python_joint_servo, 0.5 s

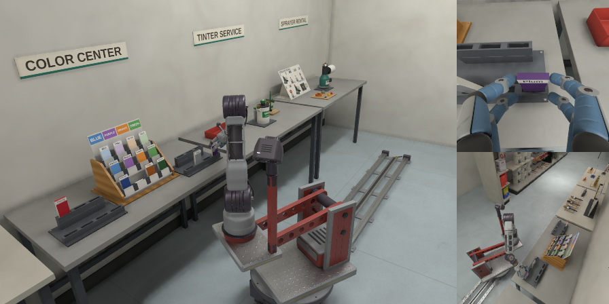R joints 117 11 115 59 41 -6, 189 -554 98, 31 -62 -72, -89 -45 0, 55, tips 19 -36 146, 18 35 147, -18 34 146, -18 -35 146. Torso joints 140. Base. Camera 873 1214 903, -36 -84 -41, -91 42 -6
arm.servo_j([2.043, 0.192, 2.014, 1.035, 0.711, -0.105])
arm.gripper.move(0.055)
arm.move_thumb(0.019, -0.036, 0.146)
arm.move_index(0.018, 0.035, 0.147)
arm.move_middle(-0.018, 0.034, 0.146)
arm.move_ring(-0.018, -0.035, 0.146)
torso.move(0.140)
base.move(0.000, 0.000, 0.000)

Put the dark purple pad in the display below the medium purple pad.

arm.servo_j([2.039, 0.191, 2.012, 1.022, 0.707, -0.094])
arm.gripper.move(0.031)
arm.move_thumb(0.019, -0.028, 0.146)
arm.move_index(0.018, 0.027, 0.146)
arm.move_middle(-0.018, 0.020, 0.146)
arm.move_ring(-0.018, -0.022, 0.146)
